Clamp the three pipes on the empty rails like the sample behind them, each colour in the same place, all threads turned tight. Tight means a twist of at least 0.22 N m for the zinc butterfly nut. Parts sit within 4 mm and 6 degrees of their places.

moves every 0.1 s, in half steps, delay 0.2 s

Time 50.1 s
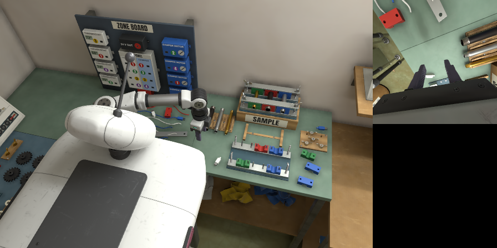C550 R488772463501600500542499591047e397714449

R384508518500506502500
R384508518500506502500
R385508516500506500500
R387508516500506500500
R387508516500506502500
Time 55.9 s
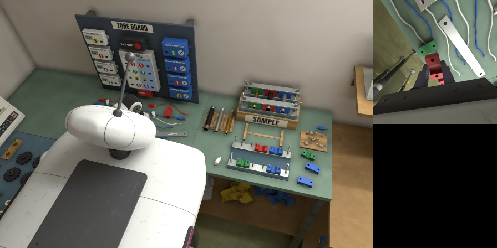C550 R431775463499600500552500585029e364721405

R614488469500492500500e543482592
R612488469500494498500
R612488469498494498500
R612488469500494498500
R614490469500494500500
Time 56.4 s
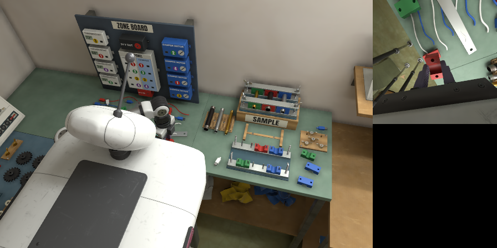C550 R460772455500600500547500588029e376716428

R614490469500492500500
R614488469500492498500
R614488469500494498500
R612488469500494498500
R612488469500494498500
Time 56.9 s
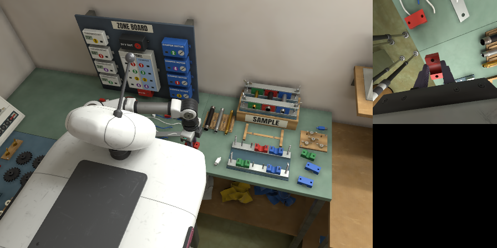C550 R489770446500600501541500591029e402708451

R614488469500492498500
R614488469500494500500
R614488469500494500500
R612488469500494498500
R612492469500492498500
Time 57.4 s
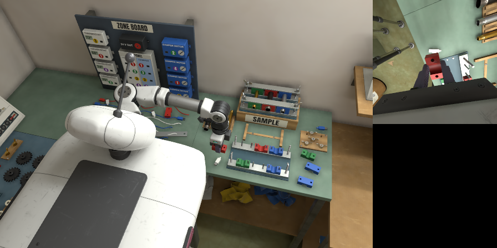C550 R518767438499600501536500593029e434702462

R612500469500494498500
R610512471500494500500
R592534475500494498500
R569554481
R536554491
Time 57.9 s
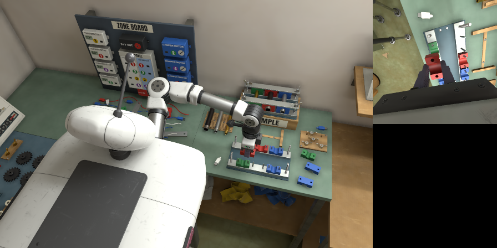C550 R547767430499600500530500595029e464702462

R515542497
R502522500
hold
hold
R500506500
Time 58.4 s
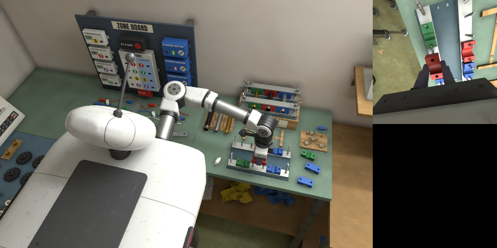C550 R554777428501600501529499596029e470706462

R500512500
R500516500498500500500
R500516500
R500518502
R500520500
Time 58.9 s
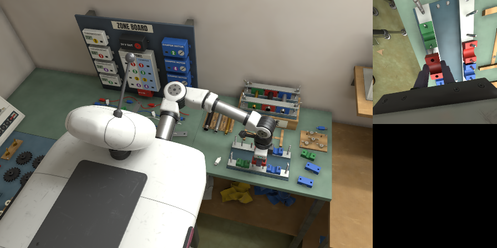C550 R554780428501600500529500596029e470708463

R500524500e504516503
R500528500e506520503
R500532500
R500530500
R500524500
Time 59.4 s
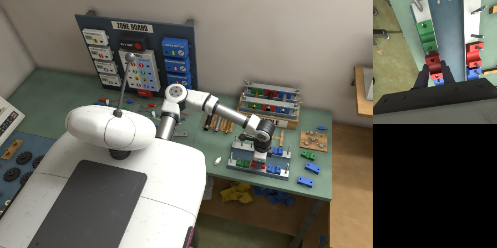C550 R554786428501600500529500596029e471712463

R500516500
hold
hold
R500502500500500500510
R500502500500500500509
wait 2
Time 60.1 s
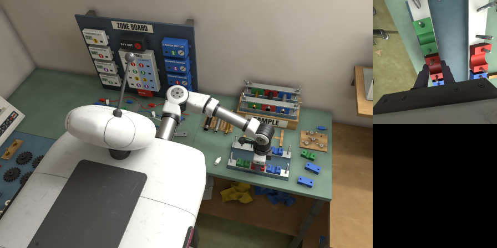C550 R554790428501600500529500596029e471714464

hold
hold
R500496500
R500480500
R500460502
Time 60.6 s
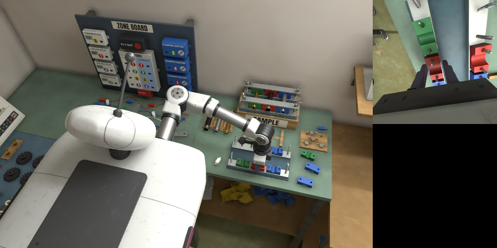C550 R554790428501600500529500596038e471714464

R493436513500508500500
R482422529500520500492
R467426555500536500500
R454444577500550500500
R445466591500558502500
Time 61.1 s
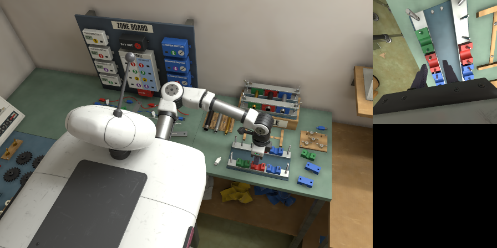C550 R551775433501600500542500591036e464707464

R443482595500562502500
R443490595502564500500
R442492597502566500500
R444492597500566500500
R444494597500564502500
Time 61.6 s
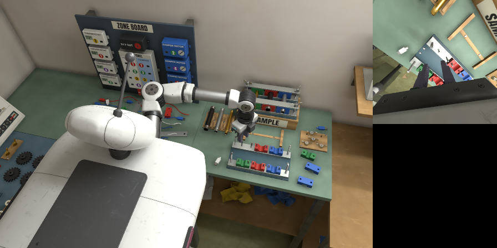C550 R537769458501600500583499556030e445709465

R442496597502564500500
R442498597502566500500
R442506597500566500500
R445520591500562502500
R455540575502550502500
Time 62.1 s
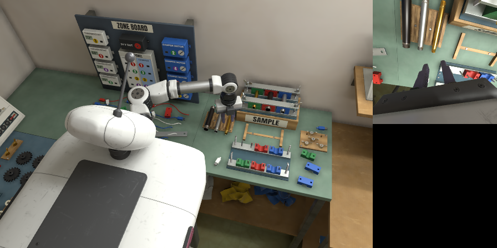C550 R522768483501600500600499502030e432714465

R469554553502536500500
R484552529500520500500
R494540511500510500500
R500522502
hold
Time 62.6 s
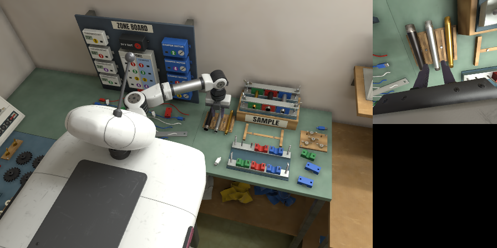C550 R515779495500600500597500474030e429721465

R500500500
hold
R502500502
R505506517
R510516531
R512530531
R508542520500502500500
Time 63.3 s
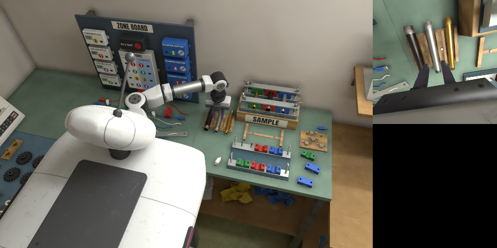C550 R516781497500600500597500474030e431722465

R504544511
R501540504
R500532500
R500528498
R500518500
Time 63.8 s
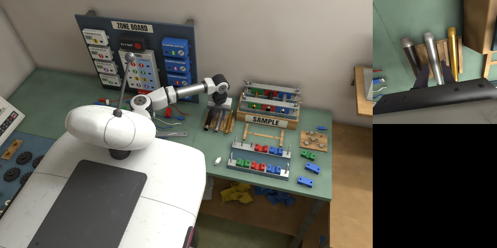C550 R517791501500600500596500473030e433727466

hold
hold
R500504500500500500470
hold
hold
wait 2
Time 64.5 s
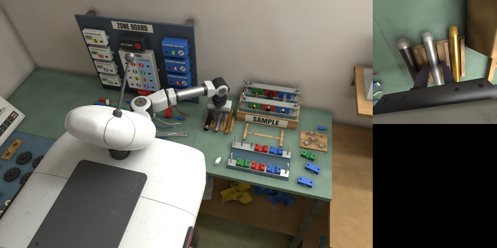C550 R517793501500600500596500473031e433728466

hold
R500500500
R500484500
R500462500
R504428493
R509404483
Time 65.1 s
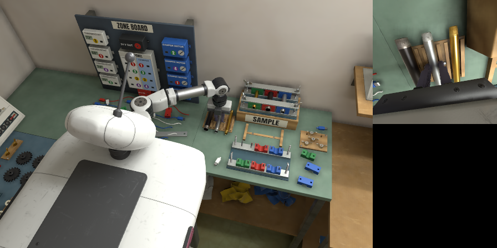C550 R517792501500600500596500473021e433726466

R519398465
R531410445
R545434425
R553458415
R563480408e544492505
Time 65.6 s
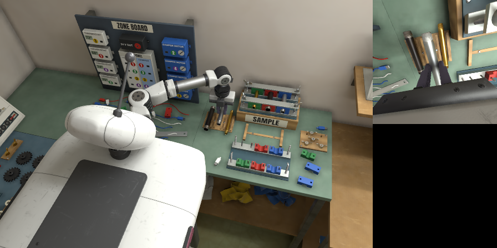C550 R522770492500600501596500473021e435715465

R565494407500502500500
R569500408
R573500410
R576500413
R578500415
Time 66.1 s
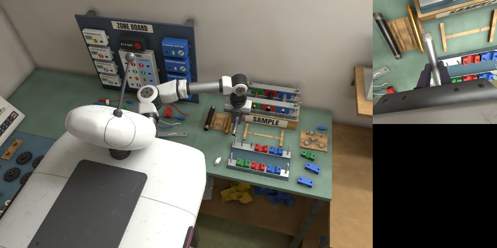C550 R538766469500600501596500473021e449713466

R579500420500502500500
R583500421
R584506423
R584514427
R573530441
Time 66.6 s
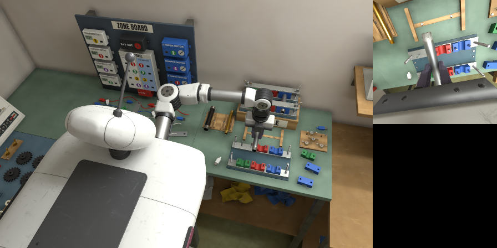C550 R560767445500600501596501472021e471712463

R560542455
R536544472
R517534487500502498500
R504518499
hold
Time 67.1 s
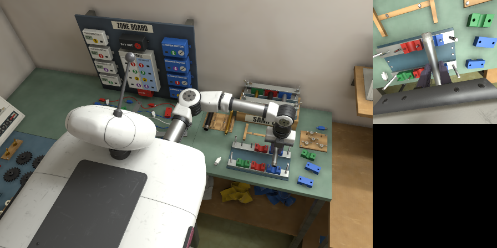C550 R573775435500600501596500472021e485716459

hold
hold
R500508500
R500520500
R500530498
R498534498
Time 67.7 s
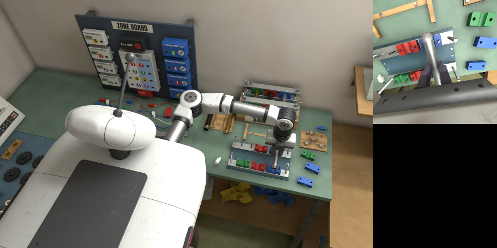C550 R573778435500600501596500471021e485718459

R498532500
R500526502
R500520500
R500514498
hold
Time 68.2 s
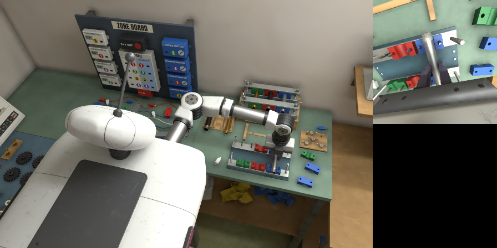C550 R573786435500600501596500471021e486721460

R500502500
hold
hold
R500502500500500500510
R500502500500500500509
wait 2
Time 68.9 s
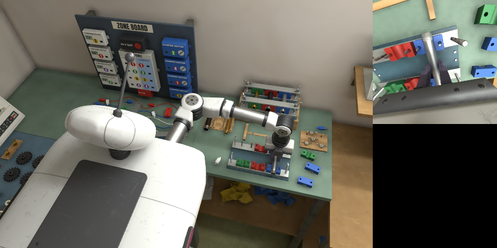C550 R573787435500600500596500471021e486722460

hold
hold
R500488502
R500470502
R489452516500500500513
R468446540
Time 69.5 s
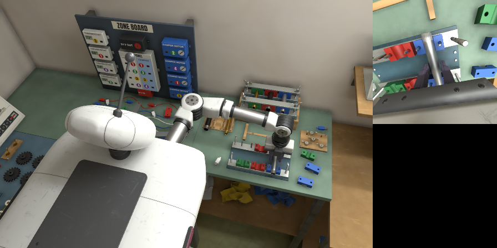C550 R573786435500600500596500471030e485721460

R446454567
R431474582
R425490589
R421498588
R420500586
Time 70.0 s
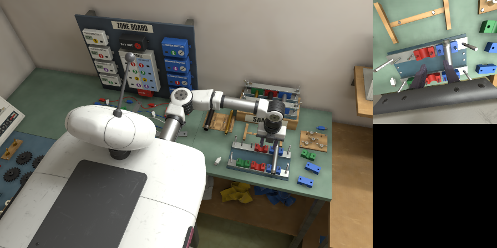C550 R562776449501600500596500471043e469716464

R416502583
R415504581
R411502578
R409502578
R408502576
